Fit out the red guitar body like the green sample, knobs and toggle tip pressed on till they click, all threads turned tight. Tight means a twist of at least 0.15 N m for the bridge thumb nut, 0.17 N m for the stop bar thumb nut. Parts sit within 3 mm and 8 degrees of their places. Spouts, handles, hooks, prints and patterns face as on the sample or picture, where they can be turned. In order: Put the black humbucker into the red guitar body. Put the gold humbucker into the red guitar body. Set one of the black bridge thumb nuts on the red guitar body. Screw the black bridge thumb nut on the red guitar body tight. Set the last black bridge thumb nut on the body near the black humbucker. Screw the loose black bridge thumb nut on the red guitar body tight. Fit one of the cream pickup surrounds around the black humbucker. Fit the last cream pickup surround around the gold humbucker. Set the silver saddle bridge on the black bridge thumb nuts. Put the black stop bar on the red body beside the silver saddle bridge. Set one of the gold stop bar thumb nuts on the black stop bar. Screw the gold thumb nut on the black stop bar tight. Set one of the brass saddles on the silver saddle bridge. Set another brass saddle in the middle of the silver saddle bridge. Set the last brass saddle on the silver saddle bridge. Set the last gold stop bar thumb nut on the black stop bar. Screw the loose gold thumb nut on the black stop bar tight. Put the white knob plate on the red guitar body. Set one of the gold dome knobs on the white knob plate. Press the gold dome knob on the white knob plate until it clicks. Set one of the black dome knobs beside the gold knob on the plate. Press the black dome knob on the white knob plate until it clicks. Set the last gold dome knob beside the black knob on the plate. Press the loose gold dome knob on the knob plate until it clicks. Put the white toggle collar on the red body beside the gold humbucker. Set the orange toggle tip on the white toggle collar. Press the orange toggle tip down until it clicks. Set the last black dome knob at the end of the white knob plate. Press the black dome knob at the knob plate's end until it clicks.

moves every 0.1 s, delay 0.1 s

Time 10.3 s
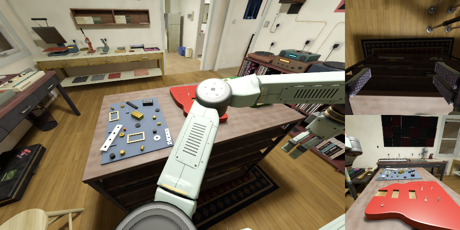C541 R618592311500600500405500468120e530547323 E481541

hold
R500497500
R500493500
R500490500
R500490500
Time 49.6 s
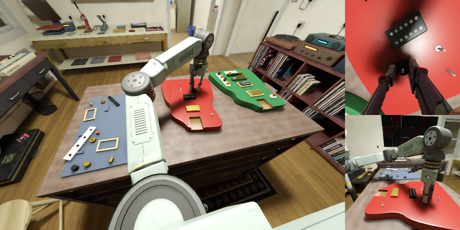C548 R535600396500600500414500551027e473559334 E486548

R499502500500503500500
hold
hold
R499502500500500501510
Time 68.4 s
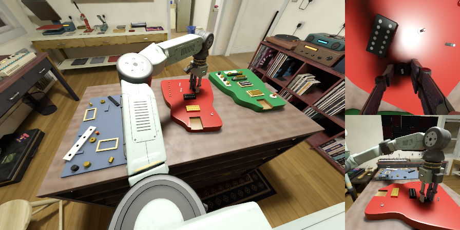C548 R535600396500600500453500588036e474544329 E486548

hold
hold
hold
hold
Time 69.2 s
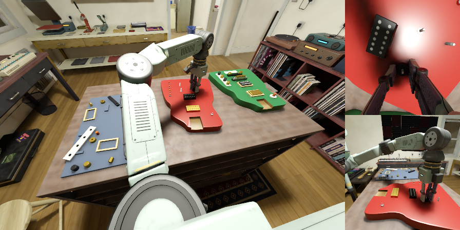C548 R535600396500600500457500590026e474544329 E486548

R500500500500556500500
R501500500500558500500
R501500500500558500500
R501500500500557500500
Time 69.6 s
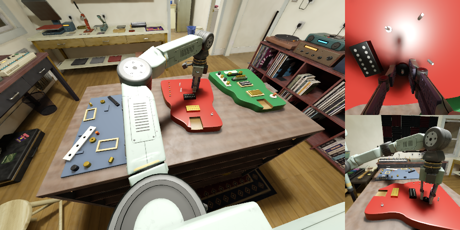C548 R535600396500600500534500594026e473547330 E486548

R500500500500558500500
R500500499500559500500
R500500499500558500500
R500500499500559500500
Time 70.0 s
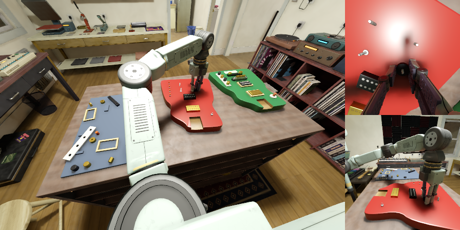C548 R535600396500600500593500538026e473550331 E486548

R500500499500558500500
R500500499500558500500
R500500499500558500500
R500500499500558500500
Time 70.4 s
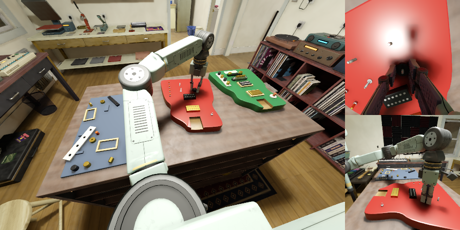C548 R535600396500600500590500457026e473553332 E486548

R499500499500558500500
R499500499499558500500
R499499499499559500500
R499499499500558500500
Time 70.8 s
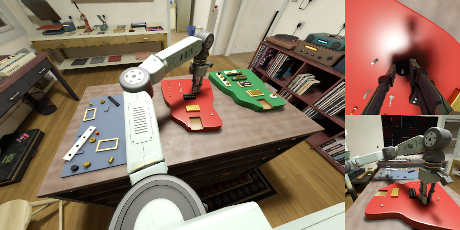C548 R535600396500600500529500404026e472555333 E486548

R499499499500559500500
R499499500500557501500
R499499500500559501500
R499499500500558500500
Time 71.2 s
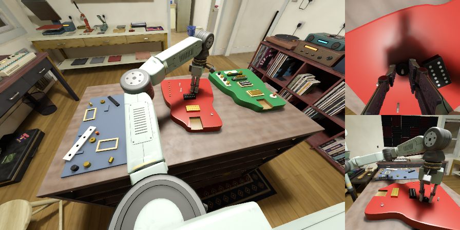C548 R535600396500600500449500414026e473557333 E486548

R499499500500558500500
R499499500500559500500
R499499500501559500500
R499499501501559500500
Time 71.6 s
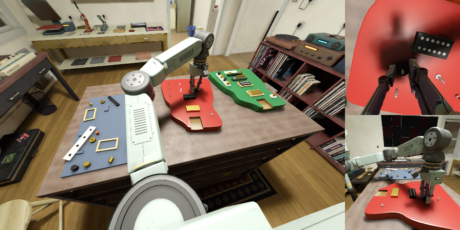C548 R535600396500600499402500480026e473559333 E486548

R499499501500558500500
R500499501500555500500
R500499500501535500500
hold
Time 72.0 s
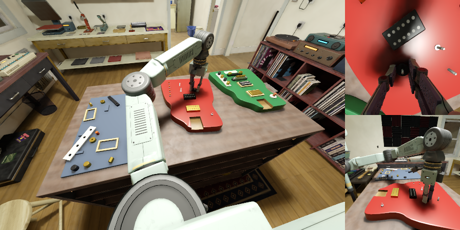C548 R535600396500600499417500555026e473560334 E486548

hold
hold
R500499500500500500510
R500499500500500500509
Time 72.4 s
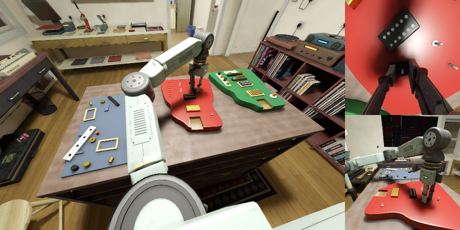C548 R535600396500600500419500559027e472560334 E486548

hold
hold
R500501500500488500500
R500500500500466500500
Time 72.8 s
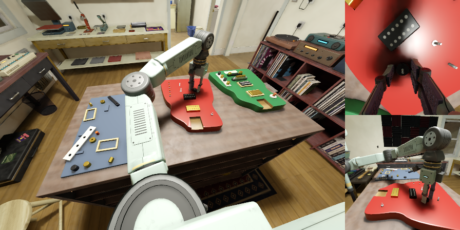C548 R535600396500600500419500558036e473560334 E486548

R500500500500449500500e500501500
R500500500500443500500
R500501500500441500500
R500500500500442500500
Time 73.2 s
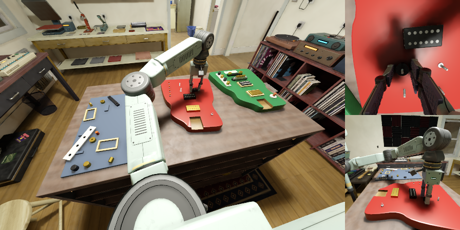C548 R535600396500600500400500491035e473560334 E486548

R500499500500442500500
R500500500500442500500
R501500500500443499500
R500500500500441499500
